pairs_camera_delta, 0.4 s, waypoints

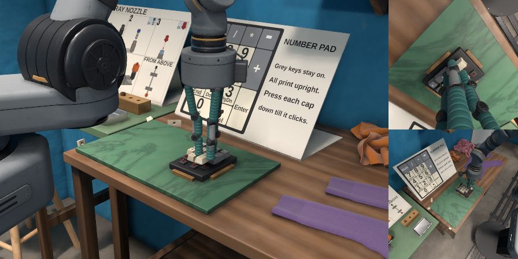R 26 40 836, 0 93 38, -66 28 -70, 18. Camera 1197, 1 -93 -37

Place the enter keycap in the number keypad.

position x=-1 y=+7 z=+3 rotation rx=+0.0 ry=+0.0 rz=-0.1 grip=-4
